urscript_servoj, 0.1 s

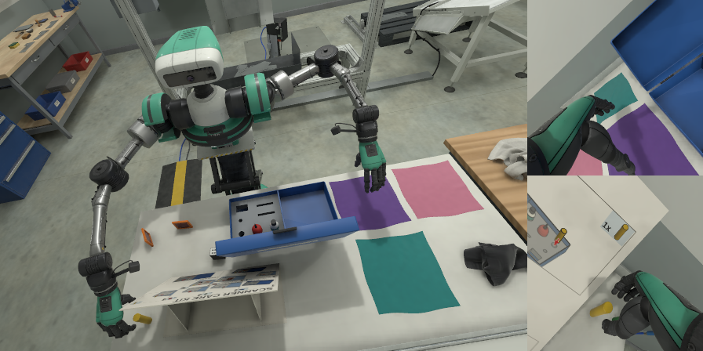R joints 87 39 -81 52 -107 53 -165, 709 -320 968, 0 -1 -100, 100 2 0, 49, tips 15 15 125, 21 79 126, 4 79 125, -12 79 122, -28 81 109. L joints 62 113 -60 109 101 -48 -1, 401 518 1048, 0 0 -100, -100 0 0, 96, tips 15 12 123, 21 -106 124, 4 -106 125, -13 -107 122, -28 -104 102. Torso joints 281. Base. Camera 894 201 1781, -62 -4 -78, 12 98 -14
servoj([1.5166, 0.6768, -1.4165, 0.9126, -1.8593, 0.9290, -2.8841]) # right
rq_move(125) # right
set_thumb([0.015, 0.015, 0.125]) # right
set_index([0.021, 0.079, 0.126]) # right
set_middle([0.004, 0.079, 0.125]) # right
set_ring([-0.012, 0.079, 0.122]) # right
set_little([-0.028, 0.081, 0.109]) # right
servoj([1.0866, 1.9664, -1.0470, 1.9078, 1.7700, -0.8411, -0.0109]) # left
rq_move(0) # left
set_thumb([0.015, 0.012, 0.123]) # left
set_index([0.021, -0.106, 0.124]) # left
set_middle([0.004, -0.106, 0.125]) # left
set_ring([-0.013, -0.107, 0.122]) # left
set_little([-0.028, -0.104, 0.102]) # left
set_torso([0.281])
set_base([0.000, 0.000, 0.0000])

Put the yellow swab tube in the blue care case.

servoj([1.4938, 0.6608, -1.4200, 0.8882, -1.8612, 0.9010, -2.8890]) # right
rq_move(124) # right
set_thumb([0.015, 0.014, 0.125]) # right
set_base([0.000, 0.000, -0.0001])
